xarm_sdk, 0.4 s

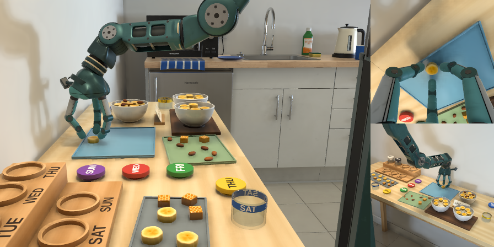R 574 96 853, -1 0 -100, -70 -71 0, 38, tips 0 -27 153, 23 13 153, -24 14 153. Base. Camera 104 850 1109, 27 -93 -26, -96 -28 0
arm.set_servo_cartesian([573.6, 95.6, 853.1, 179.8, 0.3, -44.8])
arm.set_gripper_position(216)
arm.move_thumb(0.0, -27.0, 152.7)
arm.move_index(23.4, 13.5, 152.6)
arm.move_middle(-23.6, 13.6, 152.6)
base.move(0.0, 0.0, 0.0)

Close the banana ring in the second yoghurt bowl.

arm.set_servo_cartesian([573.7, 95.8, 842.1, 179.9, 0.3, -44.8])
arm.set_gripper_position(162)
arm.move_thumb(0.0, -20.8, 152.3)
arm.move_index(18.3, 10.9, 152.3)
arm.move_middle(-18.5, 11.0, 152.3)
base.move(-0.1, 0.0, 0.0)
